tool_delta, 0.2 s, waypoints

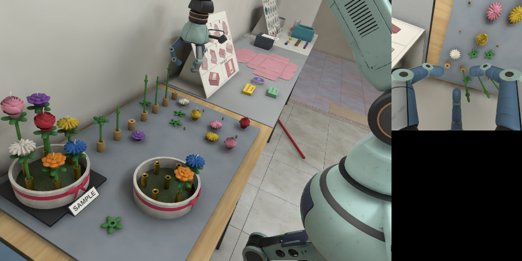R 42 350 900, -1 100 0, -60 -1 -80, 53, tips 0 -35 135, 30 17 136, -30 17 135. Base. Camera 512, 10 55 83, 98 -18 0

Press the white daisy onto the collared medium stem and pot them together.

R502486580500500507499t500500500i500500500m500500500 B500500500
